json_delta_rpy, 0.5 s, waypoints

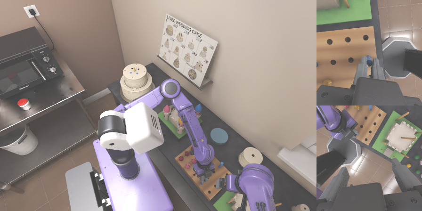R 372 -198 351, 8 11 -99, 78 -62 0, 94. L 377 -89 97, -4 -34 -94, -99 11 0, 12. Base. Camera 61 -216 1073, 26 55 -79, 89 -45 -2

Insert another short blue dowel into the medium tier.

{"left": {"position": {"x": -1.4, "y": 25.8, "z": 72.8}, "rotation": {"roll": 0.0, "pitch": 0.0, "yaw": 1.7}, "grip": 0.00}}
